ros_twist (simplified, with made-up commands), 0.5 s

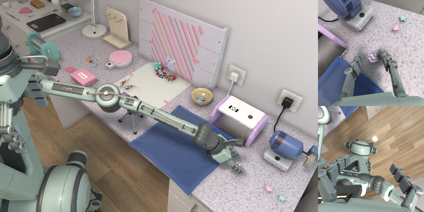R 314 -112 430, 0 0 -100, 0 -100 0, 116. L 897 23 21, 67 0 -74, 0 -100 0, 52. Camera 573 -453 834, 2 70 -72, 100 -3 0

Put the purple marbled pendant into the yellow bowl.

right_twist: {linear: {x: 0.000, y: 0.000, z: 0.000}, angular: {x: 0.00, y: 0.00, z: 0.00}}
right_gripper: {position: 0.116}
left_twist: {linear: {x: 0.000, y: 0.000, z: 0.000}, angular: {x: 0.00, y: 0.00, z: 0.00}}
left_gripper: {position: 0.023}
